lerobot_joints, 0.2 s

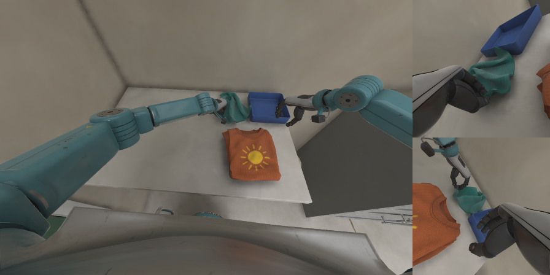R joints 62 62 -62 106 68 -56 12, 511 -274 987, 0 0 -100, 87 50 0, 35, tips 15 22 124, 21 72 125, 4 72 125. L joints 67 8 -84 62 31 -41 48, 613 -26 879, 15 -7 -99, -89 42 -17, 0, tips 17 -42 122, 21 -57 124, 5 -57 124. Torso joints 358. Base. Head 5 56. Camera 122 6 1402, 56 4 -83, 8 -100 0
{"right_j1.pos": 61.6, "right_j2.pos": 62.2, "right_j3.pos": -61.6, "right_j4.pos": 106.1, "right_j5.pos": 67.6, "right_j6.pos": -55.8, "right_j7.pos": 12.3, "right_grip.pos": 37, "right_thumb_x.pos": 14.6, "right_thumb_y.pos": 21.8, "right_thumb_z.pos": 124.2, "right_index_x.pos": 21.2, "right_index_y.pos": 72.4, "right_index_z.pos": 125.2, "right_middle_x.pos": 4.1, "right_middle_y.pos": 72.1, "right_middle_z.pos": 125.0, "left_j1.pos": 67.3, "left_j2.pos": 7.9, "left_j3.pos": -83.9, "left_j4.pos": 62.2, "left_j5.pos": 31.2, "left_j6.pos": -41.5, "left_j7.pos": 47.6, "left_grip.pos": 0, "left_thumb_x.pos": 16.7, "left_thumb_y.pos": -42.2, "left_thumb_z.pos": 122.4, "left_index_x.pos": 21.3, "left_index_y.pos": -56.9, "left_index_z.pos": 124.2, "left_middle_x.pos": 4.6, "left_middle_y.pos": -56.9, "left_middle_z.pos": 124.2, "t1.pos": 357.8, "forward.pos": 0.0, "left.pos": 0.0, "turn_left.pos": 0.0, "pan.pos": 4.6, "tilt.pos": 56.1}

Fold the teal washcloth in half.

{"right_j1.pos": 61.6, "right_j2.pos": 62.2, "right_j3.pos": -61.6, "right_j4.pos": 106.1, "right_j5.pos": 67.6, "right_j6.pos": -55.8, "right_j7.pos": 12.3, "right_grip.pos": 37, "right_thumb_x.pos": 14.8, "right_thumb_y.pos": 21.6, "right_thumb_z.pos": 124.2, "right_index_x.pos": 21.2, "right_index_y.pos": 71.8, "right_index_z.pos": 125.1, "right_middle_x.pos": 4.1, "right_middle_y.pos": 72.2, "right_middle_z.pos": 125.0, "left_j1.pos": 68.0, "left_j2.pos": 10.9, "left_j3.pos": -83.9, "left_j4.pos": 64.3, "left_j5.pos": 34.8, "left_j6.pos": -41.6, "left_j7.pos": 44.7, "left_grip.pos": 0, "left_thumb_x.pos": 17.2, "left_thumb_y.pos": -54.3, "left_thumb_z.pos": 117.3, "left_index_x.pos": 20.6, "left_index_y.pos": -48.2, "left_index_z.pos": 121.1, "left_middle_x.pos": 4.8, "left_middle_y.pos": -53.9, "left_middle_z.pos": 123.0, "t1.pos": 357.8, "forward.pos": 0.0, "left.pos": 0.0, "turn_left.pos": 0.0, "pan.pos": 4.5, "tilt.pos": 56.1}
